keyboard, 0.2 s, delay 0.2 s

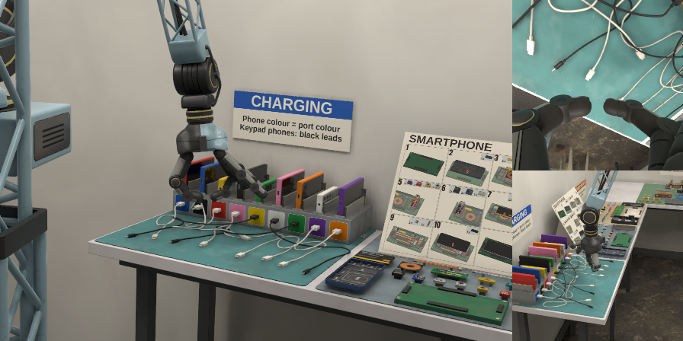R -90 388 1558, 12 99 -4, 98 -12 13, 14, tips 0 -20 158, 30 125 157, 0 18 160, -30 122 159. Camera 495, 1 20 98, 100 -5 0

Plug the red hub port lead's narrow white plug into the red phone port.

> a1 f16 w3 k8 e10 j1
